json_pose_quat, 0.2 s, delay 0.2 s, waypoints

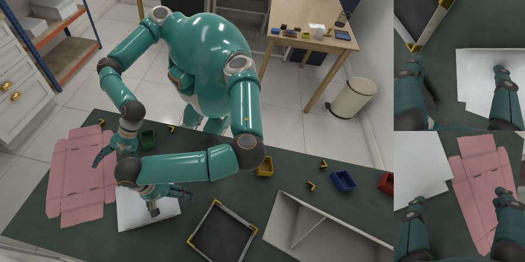R 553 137 62, 53 6 -85, 68 -64 37, 126, tips 0 -76 146, 12 74 147, -12 74 147. L 480 361 46, -28 29 -92, 81 -45 -39, 126, tips 0 76 146, 12 -74 147, -12 -74 147. Base. Camera 580 567 749, -41 -43 -80, -75 66 4
{"right": {"position": [0.553, 0.137, 0.062], "rotation": [0.089, 0.866, 0.417, 0.261], "gripper": 0.126, "thumb": [0.000, -0.076, 0.146], "index": [0.012, 0.074, 0.147], "middle": [-0.012, 0.074, 0.147]}, "left": {"position": [0.480, 0.361, 0.046], "rotation": [0.199, -0.850, -0.486, 0.049], "gripper": 0.126, "thumb": [0.000, 0.076, 0.146], "index": [0.012, -0.074, 0.147], "middle": [-0.012, -0.074, 0.147]}, "base": [0.000, 0.000, 0.000]}

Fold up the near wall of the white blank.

{"right": {"position": [0.547, 0.122, 0.056], "rotation": [0.101, 0.868, 0.424, 0.239]}, "left": {"position": [0.479, 0.362, 0.039], "rotation": [0.206, -0.849, -0.483, 0.055], "thumb": [0.000, 0.075, 0.145]}}
